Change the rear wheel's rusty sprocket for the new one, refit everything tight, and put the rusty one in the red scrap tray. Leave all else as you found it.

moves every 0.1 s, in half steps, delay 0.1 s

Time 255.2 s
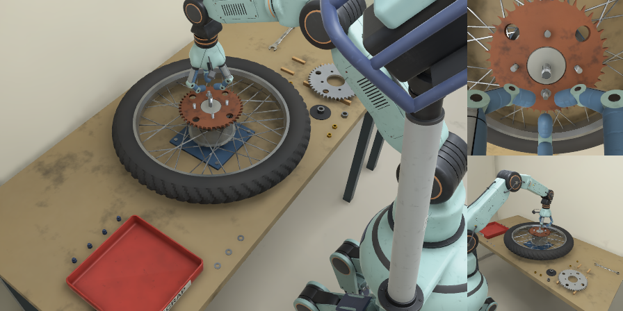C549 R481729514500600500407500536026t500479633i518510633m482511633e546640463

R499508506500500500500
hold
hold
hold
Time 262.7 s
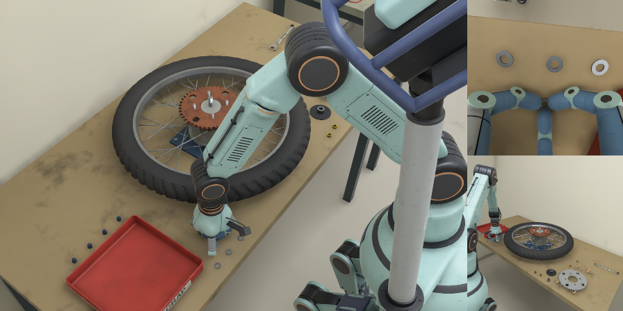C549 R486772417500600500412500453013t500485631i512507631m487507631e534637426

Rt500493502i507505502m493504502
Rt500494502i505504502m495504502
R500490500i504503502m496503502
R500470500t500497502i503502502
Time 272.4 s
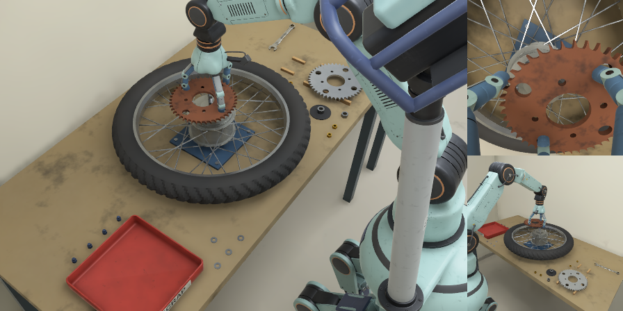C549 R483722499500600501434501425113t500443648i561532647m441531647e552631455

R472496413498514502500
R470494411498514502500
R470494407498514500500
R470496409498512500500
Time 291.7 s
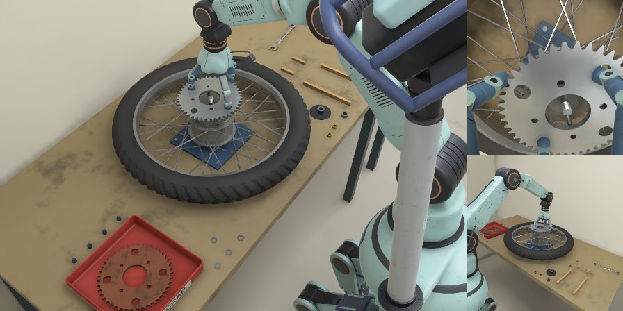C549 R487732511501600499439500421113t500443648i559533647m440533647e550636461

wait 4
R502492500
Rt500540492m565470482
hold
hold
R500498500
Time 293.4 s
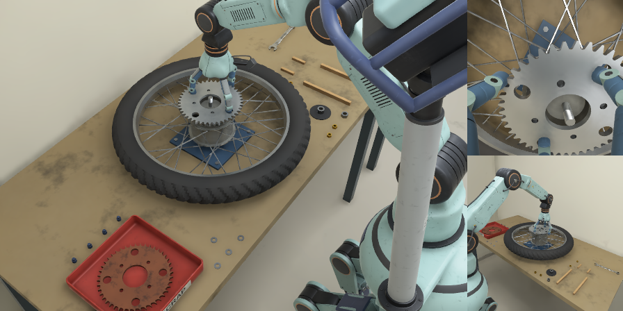C549 R488735511500600499439499421113t500443648i559533647m440533647e549637462

R500496500498496502500
R500496500t500539492i435471481m566469481
R500496500498500502500
R500496498
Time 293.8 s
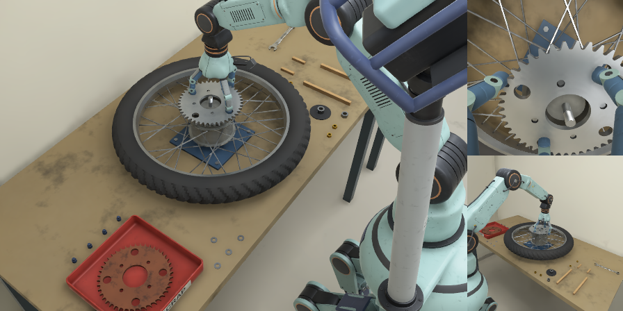C549 R487735511500600499440499420113t500443648i559533647m440533647e549637462

hold
hold
R502500500
R502506500
R500506500i434471481m566470482
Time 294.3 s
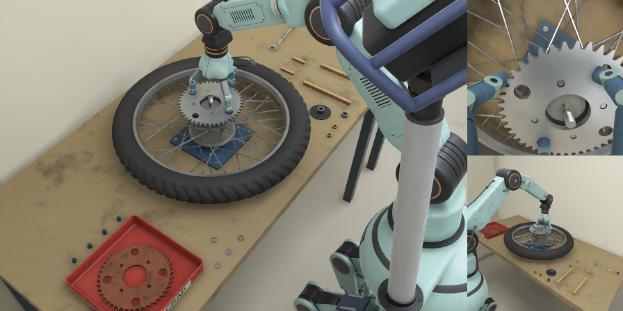C549 R487736511500600499439499420113t500443648i559533647m440533647e549637462

R500506500
R502504498
R500504498
R500502500
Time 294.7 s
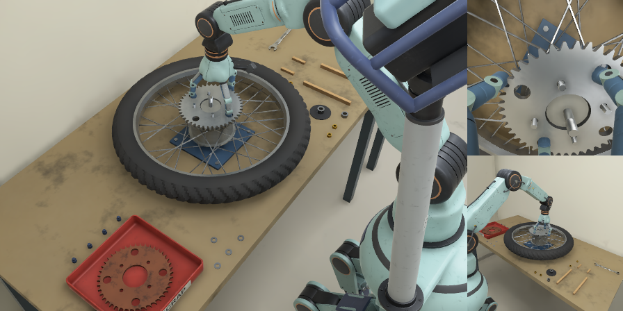C549 R488738511500600499439499420113t500443648i559533647m440533647e549638463

R500504500i435472482
hold
hold
R500504498502502498500t500520499i465484499m536483499
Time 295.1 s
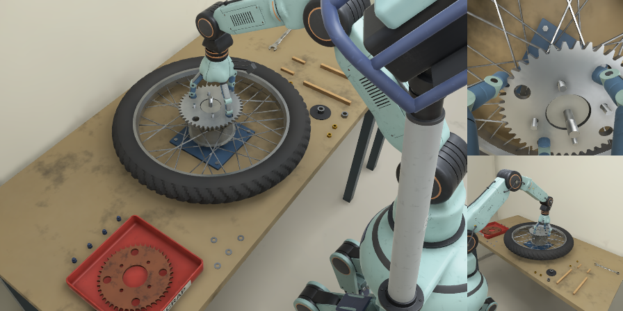C549 R487739511500600498439498420113t500443648i559533647m440533647e548638463

R500498498t500499500i500500501m500500501
Rt500498500i502501500m498501500
R500498500t500496500i503503500m497502500
R502498500502498502500t500487500i506505500m494505500
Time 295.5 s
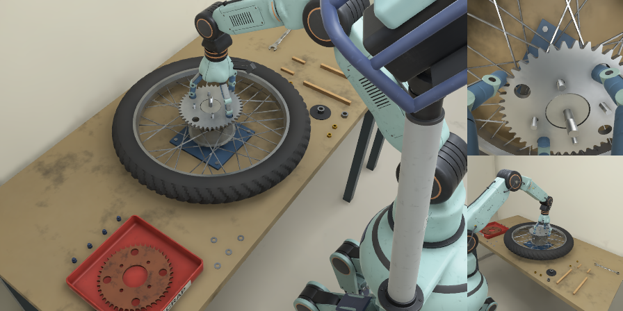C549 R487739511501600499439499421117t500440648i561533647m438533647e548638463

R502498502502496502500t500485499i507506500m494506500
Rt500490499i502503500m498503500
R500498502t500497499i502502499m499502499
R500498502i502502498m499502498
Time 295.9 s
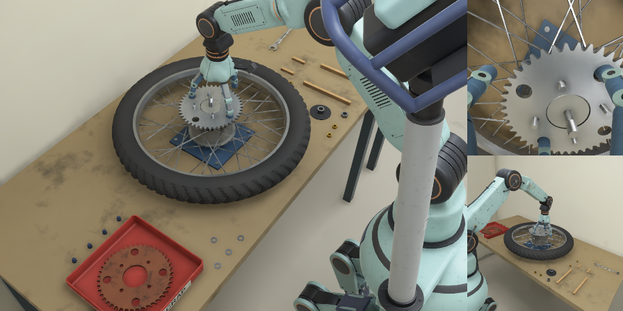C549 R488738512500600500440500420134t500426647i565537648m434537648e549638462

Ri502502498
Rm499502498
hold
Rm499502499
R500498498
R500494498
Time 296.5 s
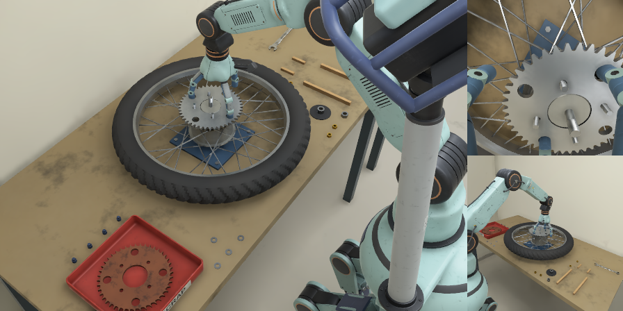C549 R488738512500600500440500420135t500427647i566539647m434538646e549638463

R500490500i502501499
R500488500
R500486500i501500500
R500482500i498498501m500500501
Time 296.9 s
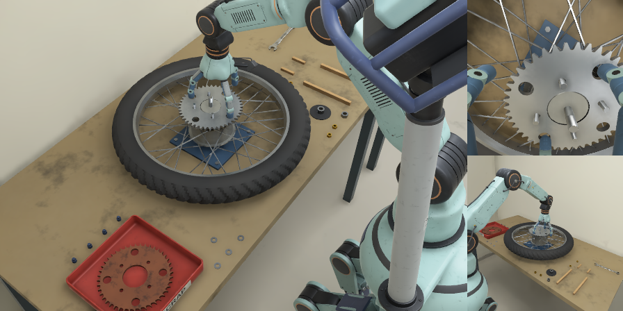C549 R488736512500600500440500420136t500427647i567539646m434539646e549637462

R500478500i496497501m502498501
R500478500m504497501
hold
R500496500
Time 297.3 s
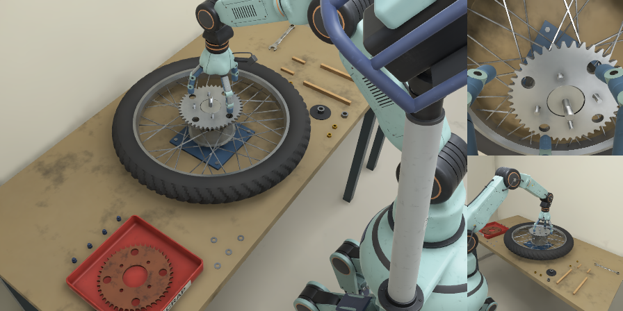C549 R488732512500600500440500420133t500426647i564537647m435538647e550636461

hold
hold
R499476490500498500500t500504500i495497500m504497500
R499456476t500511500i490494500m510494500
R498462442500498500500i490494500m510494500
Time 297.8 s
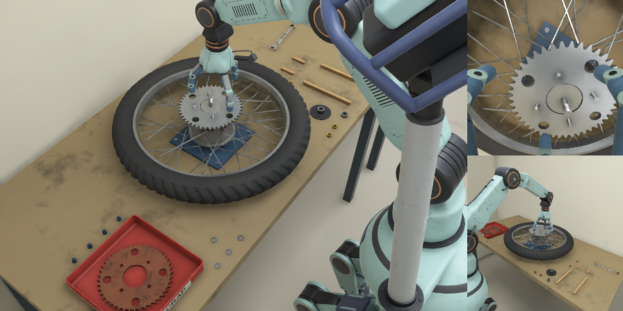C549 R488729511500600500441500420129t500427647i563536647m438536647e551635460

R498482411t500508500i490494500m510494500
R496494394500506500500t500505500i490494500m510494500
R495498388500512500500t500505500i490494500m510494500
R495500386500514500500t500506500i490494500m510494500
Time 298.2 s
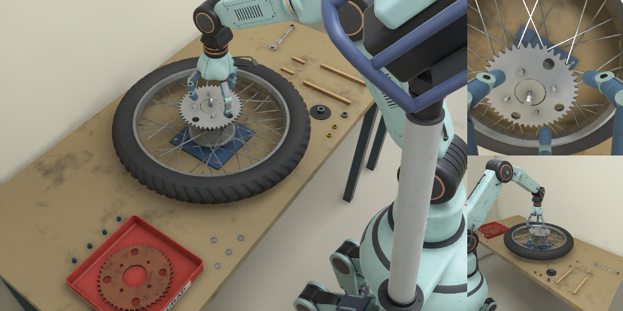C549 R487724494500600500440500420102t500439647i550529647m450529647e555627451

R495502386498514500500t500508500i490494498m510494498
R495502386498512500500t500509500i490494494m510494494
R497500387498510500500t500509500i489494490m510494490
R497500387498510500500t500508500i489494488m511494488
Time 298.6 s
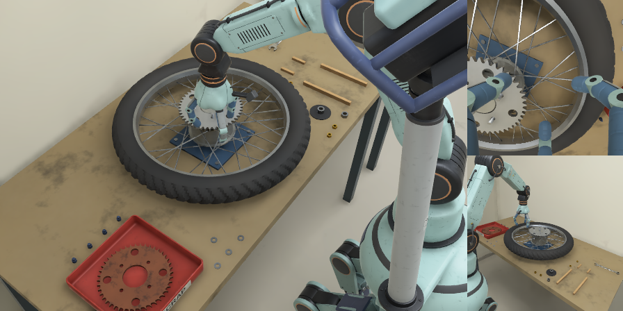C549 R487724468500600501432500427076t500447647i537521645m463521645e559621441

R495502388498510500500t500511493i490495491m510494491
R496510390498510500500t500512489i491495495m510495495
R496522394498510500500t500512488i492495499m509495499
R496548408498512500500t500512492i495497500m505497500
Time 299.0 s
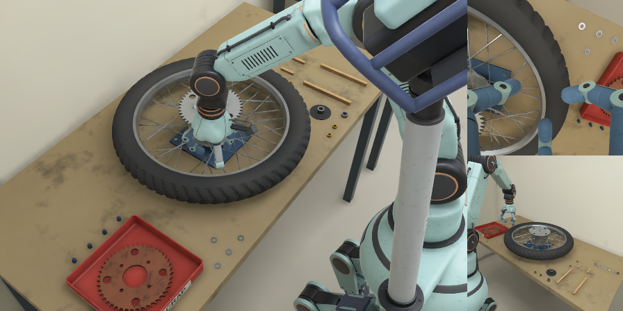C549 R486725443500600501426500432048t500461641i525514633m475514633e561618434

R496574422498516500500t500509496i496498500m504498500
R496592440498522500500t500507499
R498594456498524500500t500505499
R500588466498526500500t500504500
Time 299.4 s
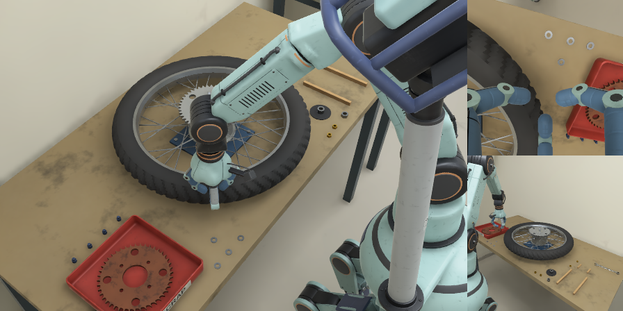C549 R486740426500600501418500442031t500473633i519511633m481511633e553622430

R498578470498526500500t500504500
R499566474498520500500t500505498i496497497m504497497
R499556480500514502500t500500499i499500500m501499500
R500542488500506502500t500501500m499500500
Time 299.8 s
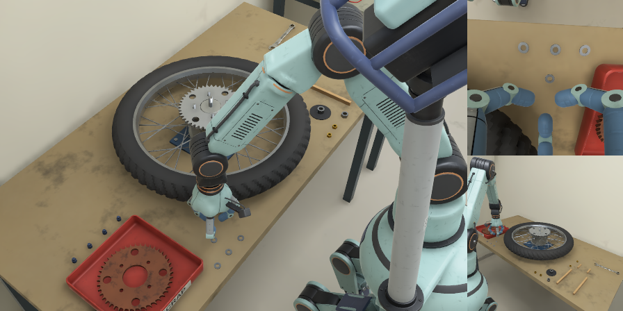C549 R486757419501600500409500458026t500479633i518510632m483510632e542629427

R501532494i502501501
R500516498t500500501
R500504500
hold
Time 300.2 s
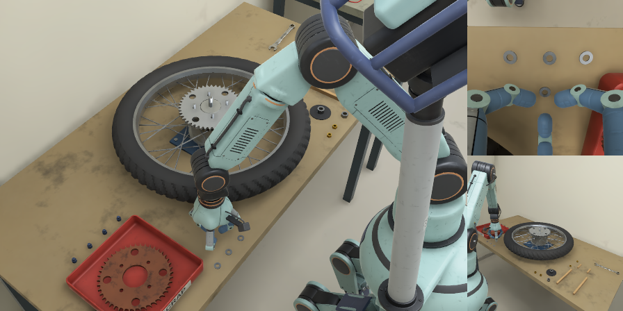C549 R486764417500600500408500460026t500479633i518510632m482510632e538633426

hold
R498510500
R498522500
R498528500
R500526502
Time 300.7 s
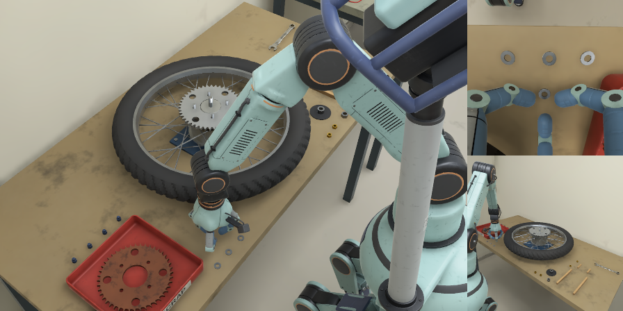C549 R486767417500600500408500460026t500479633i518510632m482510632e537634426

R500522502
R500516500
R500508500
hold
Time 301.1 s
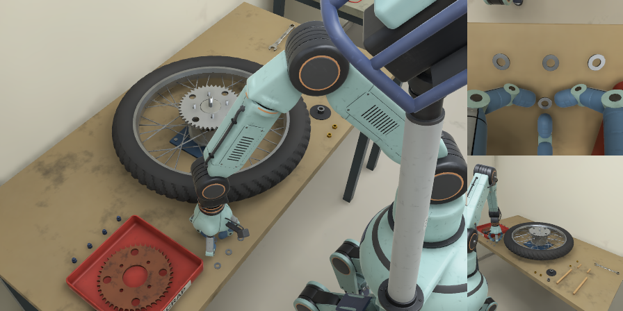C549 R486771417500600500408500460026t500479632i518510632m482510632e534637426

Ri500500501
hold
Rt500505501i496498501m504498501
hold
Rt500504500m504498500
Rt500504500i496498500m504498500
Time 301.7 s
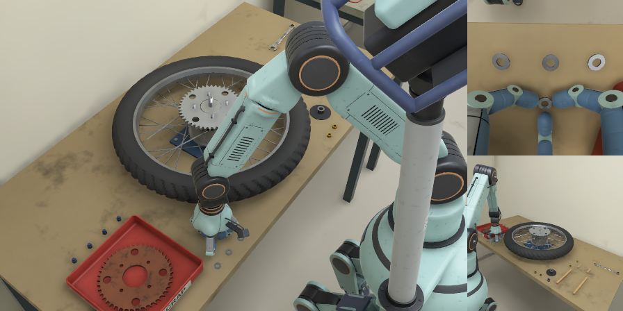C549 R486771417500600500408500460019t500483633i515509632m485509633e534637426

Ri496498500m504498500
Rt500503500i496498500m504498500
Rt500504500i496498500m504498500
Rt500499500i500500501m500500501
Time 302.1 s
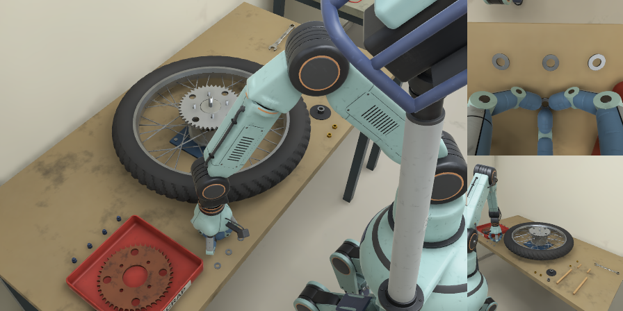C549 R486771417500600500408500460011t500486632i512507632m488507632e534637426

Rt500501499i497498498m503498498
Rt500502498i496497497m504497497
R500504500i496498497
Rm504498497
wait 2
R500476502
R501444506500502500500
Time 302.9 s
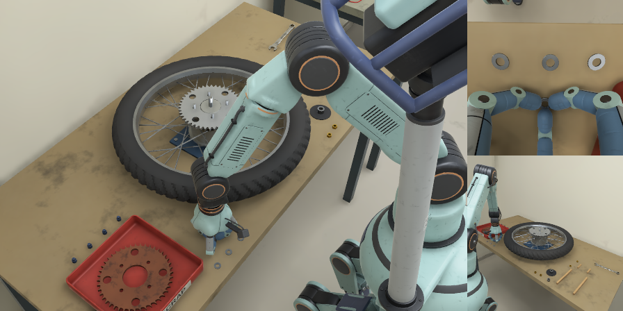C549 R485772417500600500408500460011t500486632i512507632m489507632e534637426

R499416510500504500500
R500402516500506498500
R500392518500506498500
R501390520500508500500
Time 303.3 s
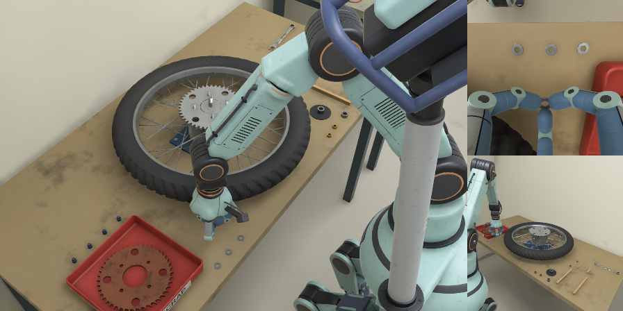C549 R485755420500600500407500463011t500486632i512506632m489507632e544628428

R499392526500510500500
R499398536500512498500
R496422565500518498500
R496450591502524500500
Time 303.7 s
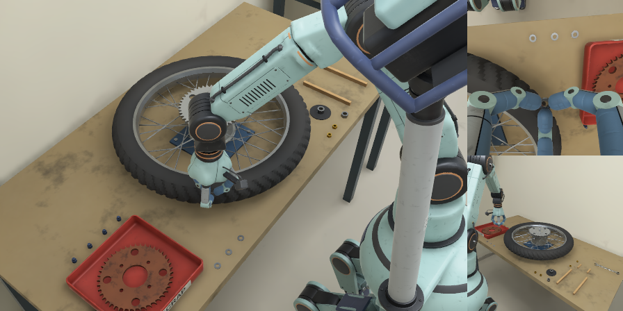C549 R485731426500600500405500470011t500486632i512506632m489507632e557620429

R496476607502528500500
R495492614500528500500
R495500616500528500500
R495502614502528500500
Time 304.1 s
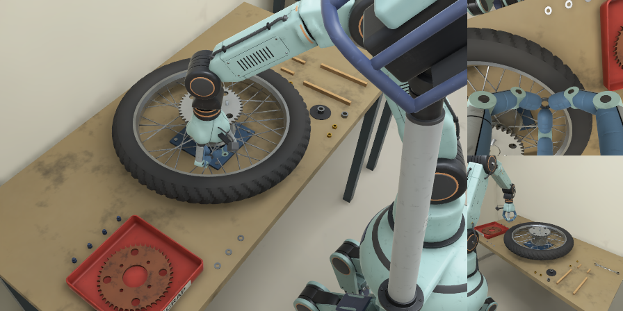C549 R484724448500600499401500489011t500486632i512506632m489507632e559620435

R495502614502528500500
R495502614502526500500
R497500613502524500500
R496500611502522500500
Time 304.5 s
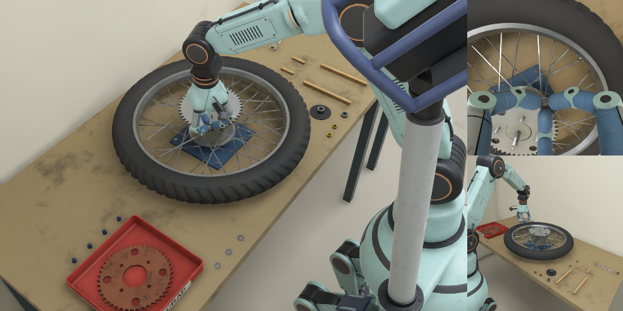C549 R483724473500600499401500510011t500486632i512506632m489507632e555624444

R496502609502522500500
R496506605502520500500
R496510595502518500500
R497514581502516502500
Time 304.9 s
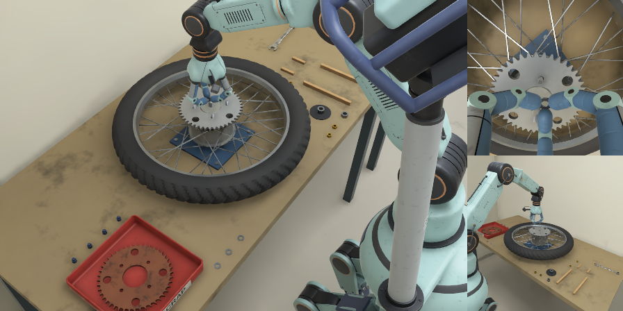C549 R481725497500600499404500526011t500486632i512506632m489507632e550632454

R497516567502512502500
R497518553502508500500
R499520536500506500500
R501522520
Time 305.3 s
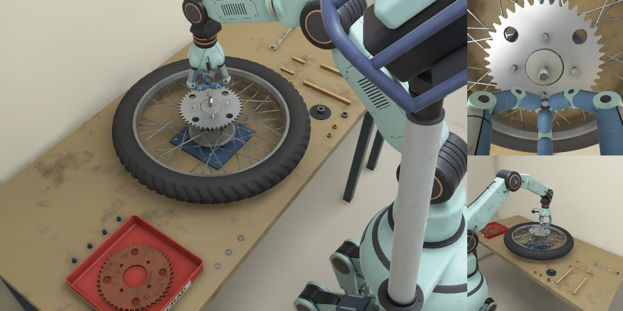C549 R481728513500600500407500536011t500486632i512506632m489507632e546640462

R501514508
R500504502502500500500
hold
hold
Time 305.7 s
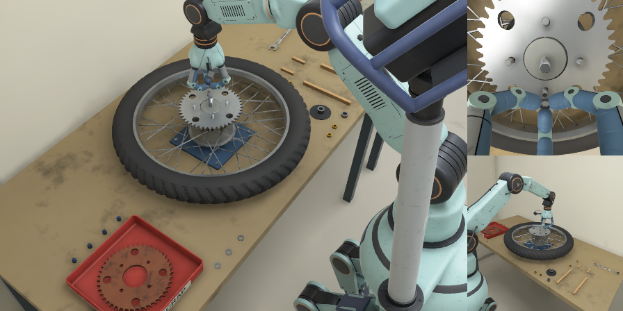C549 R481731516500600500407500537011t500486632i512506632m489507632e545642464

R500510500
R500520500
R500520502
R500514502
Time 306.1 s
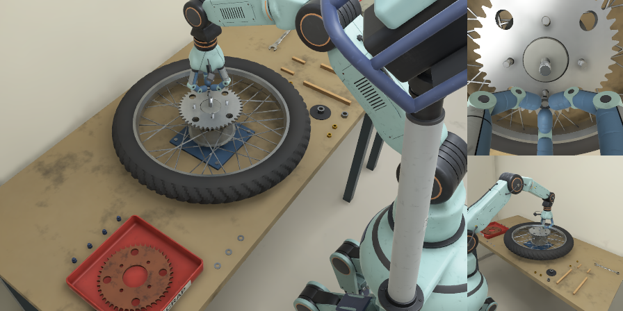C549 R481734516500600500407500537011t500486632i512506632m489507632e545643465

R500510500
R500508500
R500506500
R500506500
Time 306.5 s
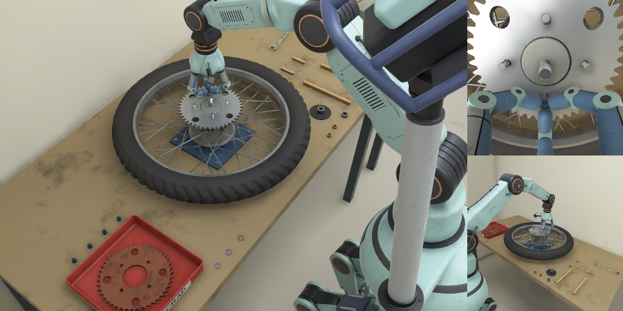C549 R481736516500600500407500537011t500486632i512506632m489507632e545644465

hold
hold
hold
R500506500
R500512500
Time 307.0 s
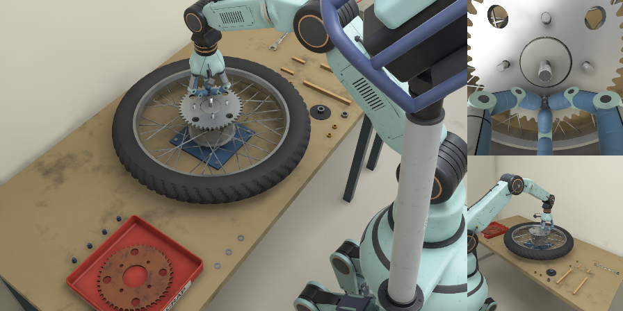C549 R481737516500600500407500537011t500486632i512506632m489507632e544644465

R500512500
R500510500
hold
hold
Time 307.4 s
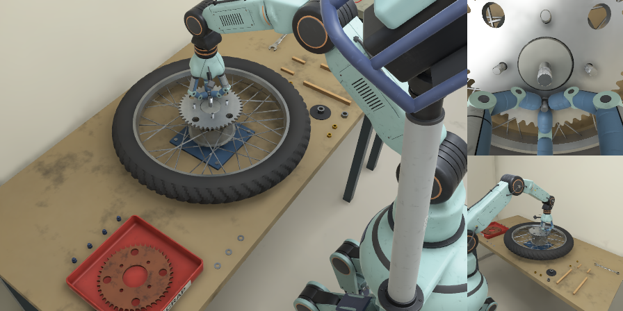C549 R481739516500600500407500537011t500486632i512506632m489507632e544645466

hold
Rt500501499i498499499m502499499
Rt500499500i499500500m501500500
Rt500498500i502501500m498501500
Rt500495500i504502500m496502500
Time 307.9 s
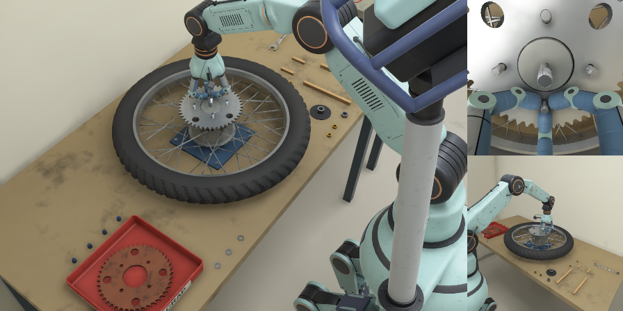C549 R481739516500600500407500537011t500486632i512506632m489507632e544645466

Rt500494500i506503500m494504500
Ri505503500m495503500
hold
hold
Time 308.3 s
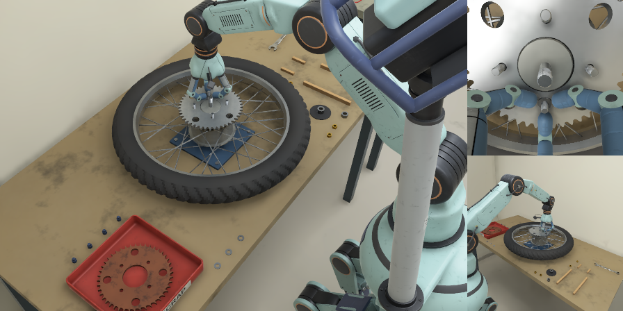C549 R481739516500600500407500537022t500480632i516509632m484510632e544645466

R500486500
R500458500
R502438488500504500500
R507432465500508500500
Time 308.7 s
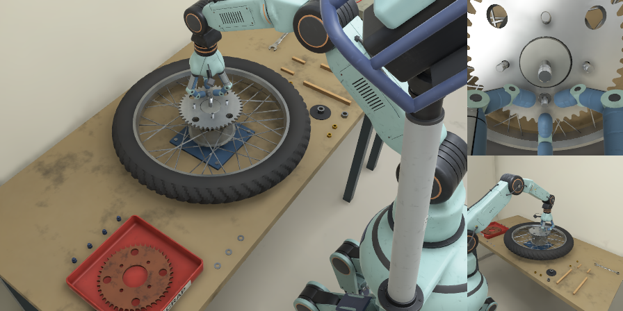C549 R481735516500600500407500537025t500479632i518510632m483510632e545643465

R514448436500514500500
R518474409500520500500
R522492392498524500500
R524498388498524500500
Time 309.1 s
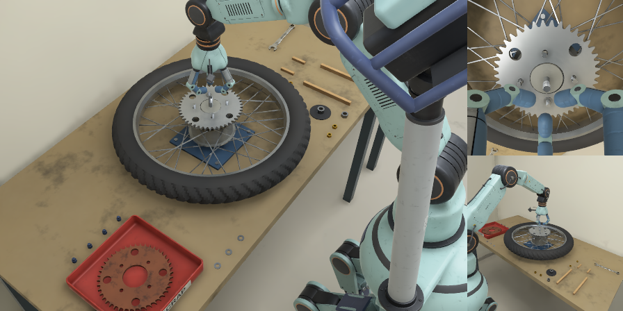C549 R483725503500600501411499546025t500479632i518510632m483510632e551632456

R524500388498524500500
R524500388500522500500
R522500390500522500500
R522500390498520500500
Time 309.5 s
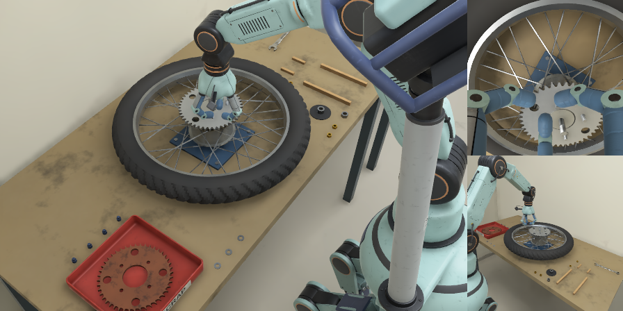C549 R489724478500600501421499562025t500479632i518510632m483510632e559622444

R524500388498518500500
R524500388498518500500
R522504390498516500500
R522514390498514498500
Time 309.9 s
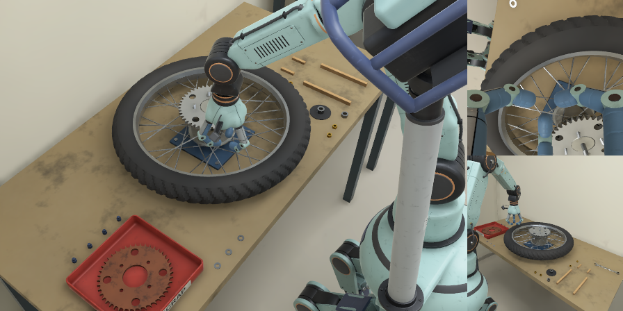C549 R495725454499600501431499573025t500479632i518510632m483510632e567616436

R519534401498516498500
R517562415498520500500
R513584434496524501500
R510594450496528501500
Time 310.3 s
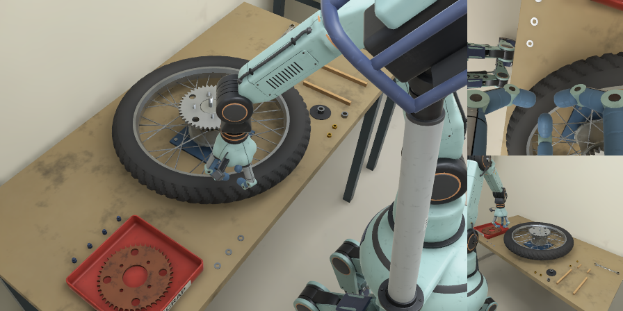C549 R499732432500600501441499581025t500479632i518510632m483510632e567615431

R507592461498530500500
R508584467500532500500
R507572473498526502500
R503560479498518502500
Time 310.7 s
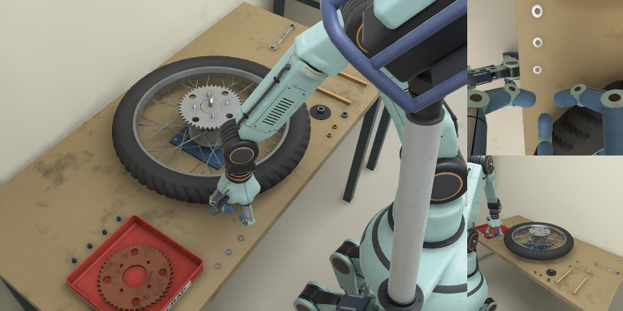C549 R502752423501600501461500592025t500479632i518510632m483510632e555621429

R504548485500510500500
R503536490500502500500
R501522494
R500510498
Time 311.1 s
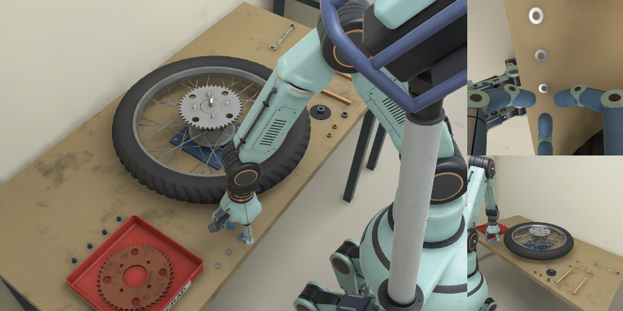C549 R502763419500600500469500595025t500479632i518510632m483510632e547626428

hold
hold
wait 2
R500510502
R500522502
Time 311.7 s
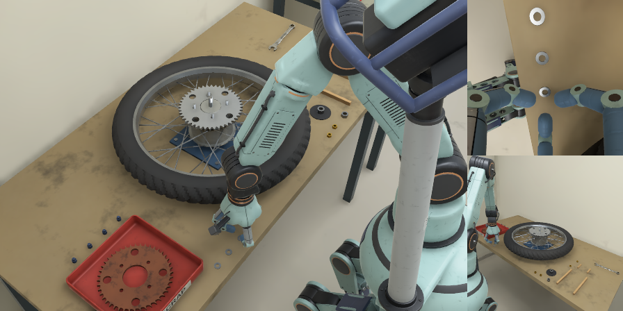C549 R502764419500600500469500595025t500479632i518510632m482510632e546627428

R500528500
R502526500
R502522502
R500516502
